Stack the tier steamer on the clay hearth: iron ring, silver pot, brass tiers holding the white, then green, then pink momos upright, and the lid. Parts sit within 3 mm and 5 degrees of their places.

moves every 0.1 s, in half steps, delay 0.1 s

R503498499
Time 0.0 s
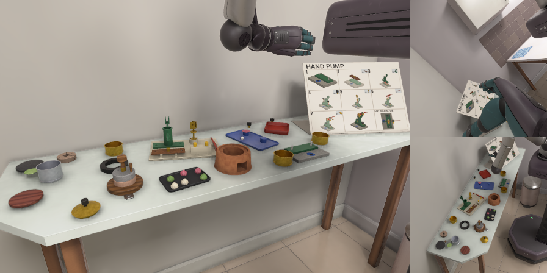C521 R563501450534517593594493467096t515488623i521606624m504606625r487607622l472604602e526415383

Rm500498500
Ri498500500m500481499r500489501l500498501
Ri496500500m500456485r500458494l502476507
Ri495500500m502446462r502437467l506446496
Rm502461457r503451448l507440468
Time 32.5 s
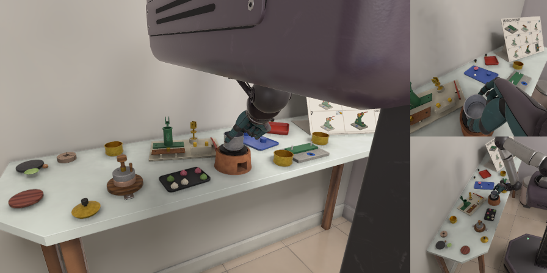C521 R522565417450578537560500580036t515511625i515579625m506546563r490543556l478542550e528446407

hold
hold
R501500498t500514499
hold
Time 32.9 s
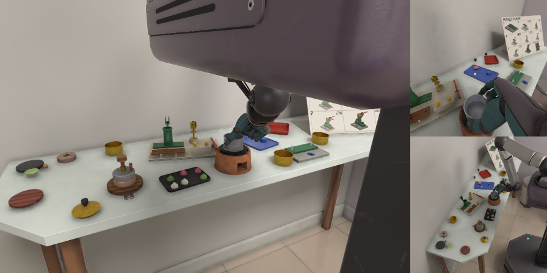C521 R522566417450578537560500580037t515510625i515579625m506546563r490543556l478542550e528447408

hold
Rt500507500i501494500
R501498498t501500500i500499500
R501496498t500498500i500502500
R501494498t500496500i500504500
R501492498t500490500i500512500m500499503r500499502l500499501
R501486498t500492500m500498507r500497503l501498505
R496464500t500497500i500506500m500498507r500498506l500499504
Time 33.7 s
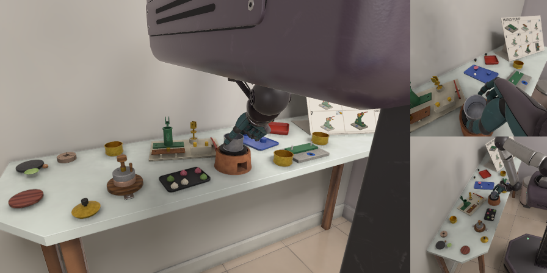C521 R522566417450579537560501580045t515505625i515585626m506545563r490543556l478542551e528447408

R486444502m500499507r500499504l500500504
R452440507m500500505l501499504e462432479
R415448513t500501500r500500502
R383466520r500500502l501499503
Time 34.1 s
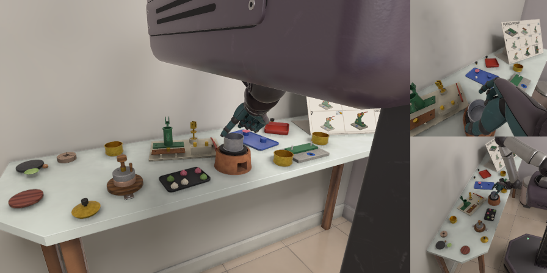C521 R519558418450579537560500580050t515502625i515591626m506543573r490540562l478540556e527438406

R370480522r500500502l500500502
R368490523r500500502
R368496523m500500501r500500502
R368498523502498501500r500500502
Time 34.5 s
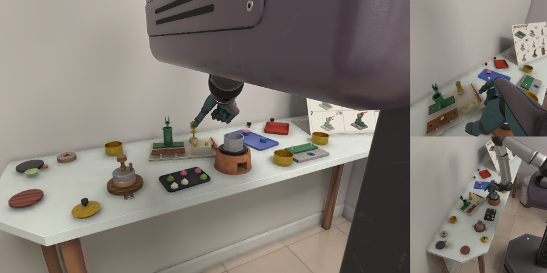C521 R498554422450579537560500580050t515502625i515591626m506543574r490540564l479539559e513431401

R368498523
R369502524
R370508522
R370520522
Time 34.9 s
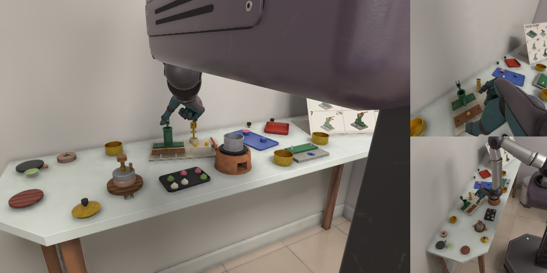C521 R475554426450578537559500581050t515502625i515591626m506543575r490540566l479539560e501430397

R373530522
R377542522
R385550521
R399552519500498500500
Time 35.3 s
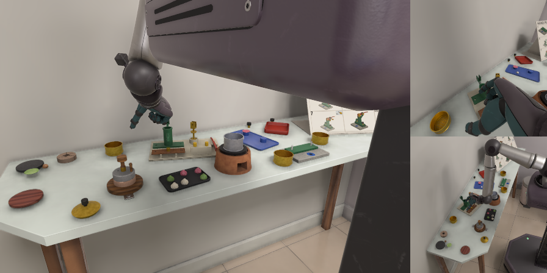C521 R453559430450578537559500581050t515502625i515591626m506543575r490540566l479539560e490437393

R414546515
R438534512
R458524508
R480512504
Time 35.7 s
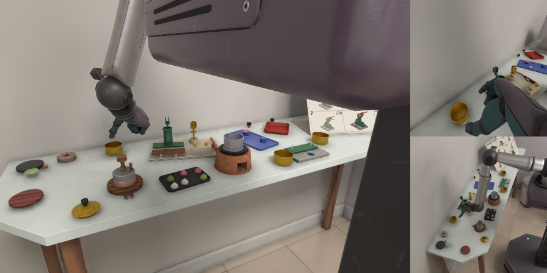C521 R437567433450578536559500581050t515502625i515591626m506543575r490540566l479539560e482448391

R491504500
hold
hold
hold
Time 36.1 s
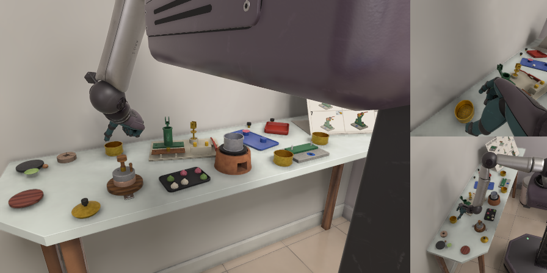C521 R434569434450578536559500581050t515502625i515591626m506543575r490540566l479539560e480450390

hold
hold
R504498500
R506498501
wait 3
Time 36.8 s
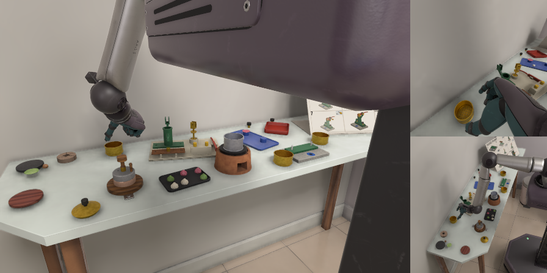C521 R434569434450578536559500581050t515502625i515591626m506543575r490540566l479539560e481450390

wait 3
R487518509
R472538520
R460554527
R460558527
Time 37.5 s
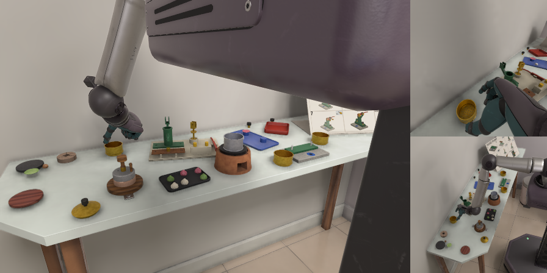C521 R431573436450578536559500581050t515502625i515591626m506543575r490540566l479539560e480454390

R469550522
R480538513
R492520507
hold
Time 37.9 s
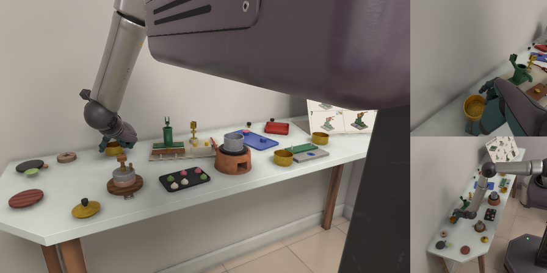C521 R425582440450578536559500581050t515502625i515591626m506543575r490540566l479539560e477465388

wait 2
Rt500503500i500497500
hold
Rt500503500i500497500
Rt500503500i500497500
Rt500503500i500497500
Rt500503500i500497500
Rt500503500i500497500
Rt500503500i500497500
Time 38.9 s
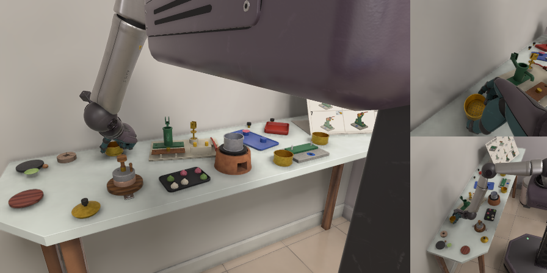C521 R425582440450578536559500581040t515508625i515584626m506543575r490540566l479539560e477466388

Rt500503500i500496500
Rt500503500i500496500
Rt500503500i501500500
Rt500501500i500498500
Rt501506499i501493499m500500498r500500498l500500499
Rt501510499i501488499m500500497r500500497l501500497
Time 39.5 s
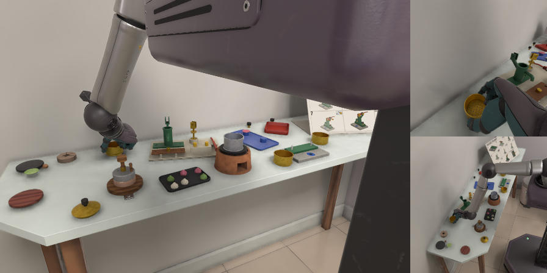C521 R425582440450578536559500581037t515511625i515583626m506543575r490540566l479539560e477466388

Rt501511499i501488499m500500497r500500497
Rt501513499i501487499m500500497r500500497l501501497
Rt501514499m500500497r500500497
Rm500500497r500500497l500500498
Rm500500497r500500497l500500498
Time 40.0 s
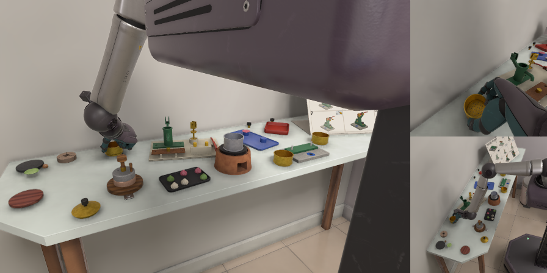C521 R425582440450578536559500581035t515512624i515580626m506543569r490540561l479540555e477466388

hold
Rm500500497r500501497l500501498
R505486498
R513462496m500500497l500501498
R534440490500498500500m500501498r499501499
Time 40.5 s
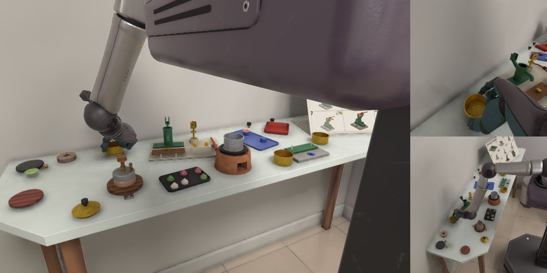C521 R425581440450578536559500581035t515512624i515580626m506544565r490541557l479541552e477466388

R562424484500496500500
R585420478
R598420473500496500500m500501499r500502499
R604424471500494500500
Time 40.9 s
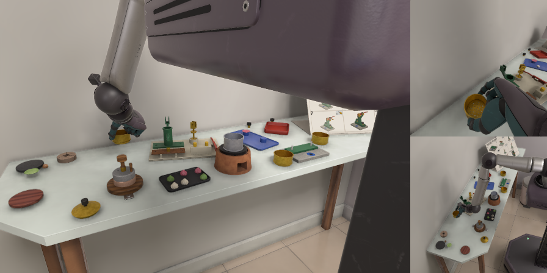C521 R436569437449578536557500582035t515512624i515580626m506545563r490542557l478542551e481452391

R608428471
R611436470500494500500
R616446469500494500500
R620458466499494502500
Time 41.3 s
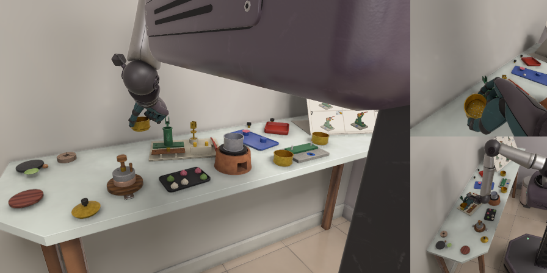C521 R454557432448578534554500584036t515512624i515580626m506545563r490543556l478542551e491436393

R623470465499494502500
R624480466
R627490465500494500500
R627496465
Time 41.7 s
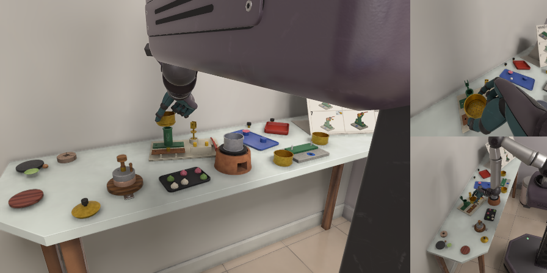C521 R475552427447578532552500586036t515512624i515580626m506545563r490543556l478542551e502428396

R627500465500494500500
R627500465500494500500
R627500465500494500500
R627500465
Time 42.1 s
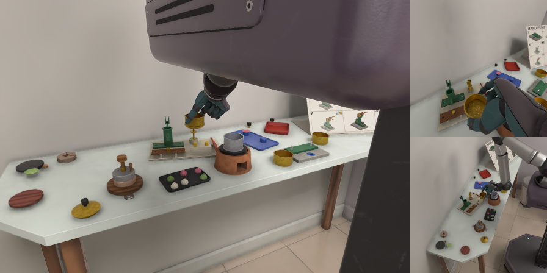C521 R497552421446578530548500588036t515512624i515580626m506545563r490543556l478542551e514429400

R626500462500496500500
R626500462500494500500
R625500464500494500500
R617500467500494500500
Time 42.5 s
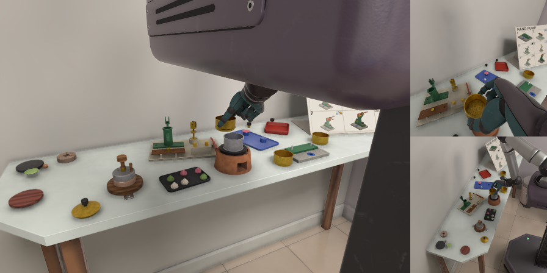C521 R518552415445579528546500589036t515512624i515580626m506545563r490543556l478542551e529432404

R602500470
R580500475500496500500
R558498482
R536500487
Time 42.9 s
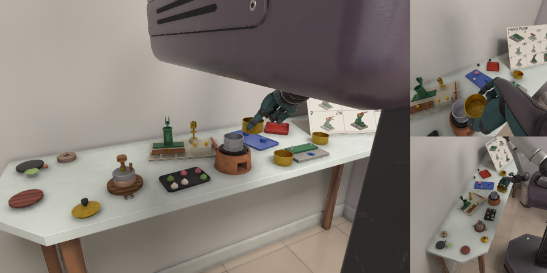C521 R535552410444578527543500590036t515512624i515580626m506545563r490543556l478542551e542434404

R519500494
hold
hold
R501498498
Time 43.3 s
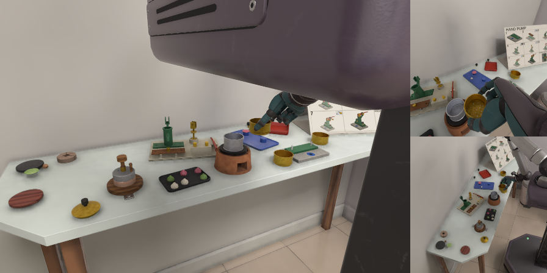C521 R538552409444579527543500590036t515512624i515580626m506545563r490543556l478542551e546435404

hold
Rt502513499
hold
R499498497
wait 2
R498500499
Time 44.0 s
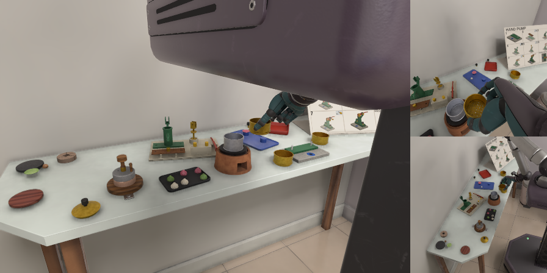C521 R538552409444579527543500590036t516512625i515580626m506545563r490543556l478542551e546435404

hold
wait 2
R481502506
R463504515
R439508528
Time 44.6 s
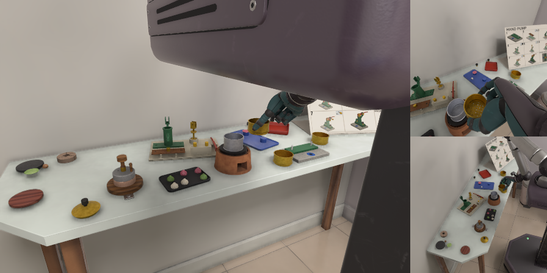C521 R537553410444579527543500590036t516512625i515580626m506545563r490543556l478542551e545435404

R428512533
R428514531
R443516525e453508504
R466516514
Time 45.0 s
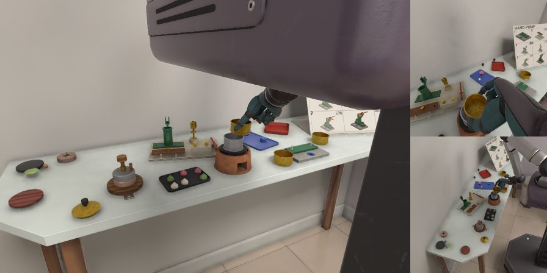C521 R525555416444579527543500590036t516512625i515580626m506545563r490543556l478542551e537435405

R486518506
R497516501
R500514500
R501510498
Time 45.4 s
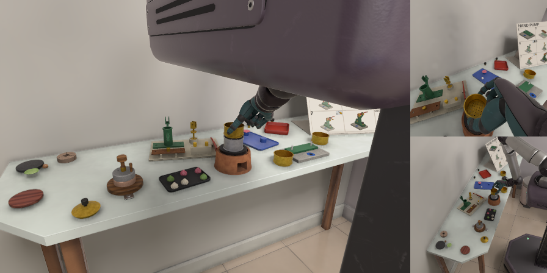C521 R522558417444579527543500590036t516512625i515580626m506545563r490543556l478542551e534437406

R501508498
R501506498
hold
R501500498
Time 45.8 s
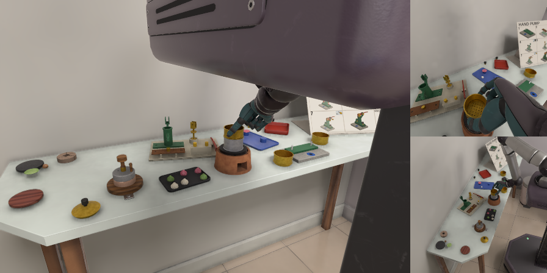C521 R522560417444579527543500590036t516512625i515580626m506545563r490543556l478542551e534439406

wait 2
Rt500507500i500493500
R501498498t501500500i500499500
R501496498t500498500i500502500
R501494498t500496500i500504500
R501492498t499491500i500510500m500499503r500499502l500499501
R501484498t499493500i500508500m500499506r500496503l500499504
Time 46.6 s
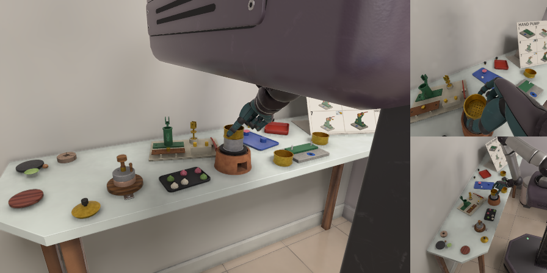C521 R522559417444579527543500590041t516508625i515584626m506545563r490543556l478542551e534439406

R502466496m500500506r500499505l500499503
R507446495m500500506r500499503l501499505
R528440485t500501500m500499505r500500502
R546446476t500501500m500499504r500501504l501499504
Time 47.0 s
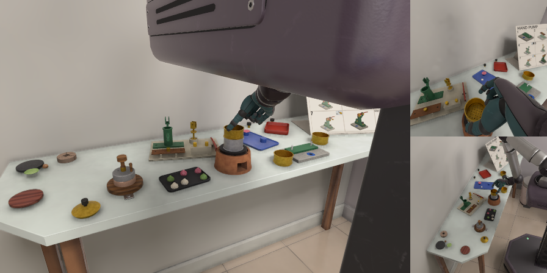C521 R523553417444579527543500590050t515502625i515591626m506544571r490541561l478540556e534434405

R543466477r500501504
Rr500500502
Rm500500501r500499501
Rr500499501
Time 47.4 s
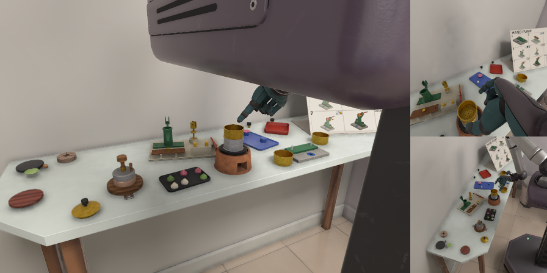C521 R529548414444579527543500590049t515503625i515591626m506543573r490541564l479539559e538427402

hold
Rr500500501
R489500490500496500500t500511500i500490500
R467498477501490498500
R439498461499482497500t500510500i500491500
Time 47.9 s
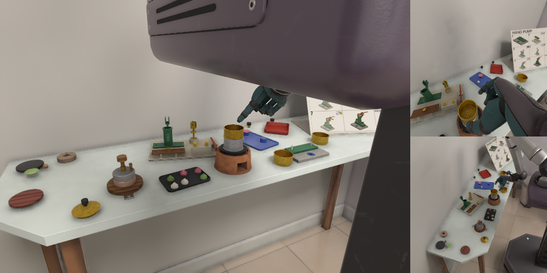C521 R528548413444579526542500591040t515509625i515585626m506543574r490540566l479539559e538427402

R414498444498476495500t500509500i500489500e438510503
R398500436499470493500t500509500i500488500e420512503
R390504429500466491500t500509500i500486500
R393520433498462490500t500510500i500493500
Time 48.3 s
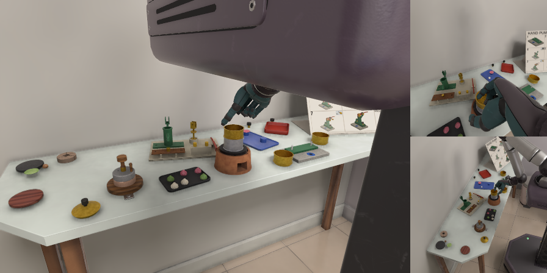C521 R513548404444581517528499596022t515520625i515571626m506543574r490540566l479539559e529429403

R402546437498462490500t500501499i500495499
R415572446498464490500t501506499i501491498m500500499r500500499l500500499
R428592453500466491500t500502499i500497499m500501500r500500501l500500501
R439596461499470493500t500507499i500495499m500500499r500500499l500500499
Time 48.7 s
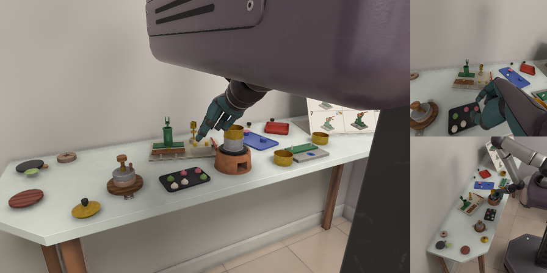C521 R496557393446584504506499600010t515527624i516561625m506543574r490540565l479539559e515437403

R451590469498474495500t501509498i501493498m500500497r500500497l500500497
R464574478498480495500t501510497i502491497l501500497
R477554484500484496500t499497501i499506501m500500502r500500502l500500502
R486532488t499493502m500500502r500500502l500500502
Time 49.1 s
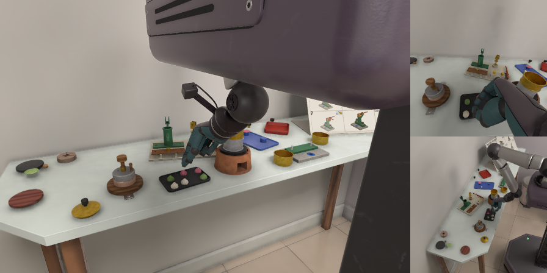C521 R488572388449586496492500600000t516537622i517554622m506544571r490540563l479539557e506452404

R495516493m500500502r500500502l500500502
R499504497500498500500m500500501
hold
hold
